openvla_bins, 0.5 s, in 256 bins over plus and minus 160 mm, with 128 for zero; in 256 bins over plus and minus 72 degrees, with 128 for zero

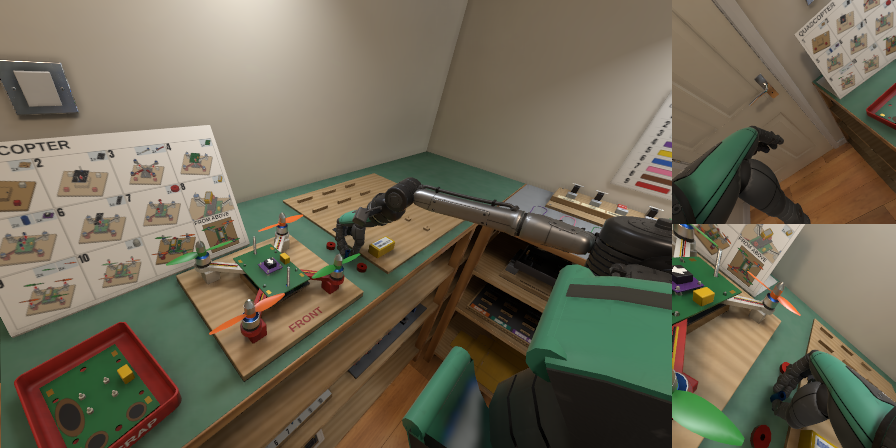R 30 68 688, -10 85 52, -69 -43 58, 8, tips 15 34 125, 24 56 126, 6 57 126, -10 40 66, -21 39 60. L -483 162 56, -11 84 53, 70 44 -56, 96, tips 15 12 123, 21 -106 124, 4 -106 125, -13 -107 122, -28 -104 102. Base. Head -46 26. Camera 1301, 10 -85 -52

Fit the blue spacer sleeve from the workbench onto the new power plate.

128 127 127 128 128 128 0 130 137 125 127 126 126 127 125 126 128 128 126 128 128 126 128 128 128 128 128 128 255 128 128 128 128 128 128 128 128 128 128 128 128 128 128 128 128 128 128 128 128
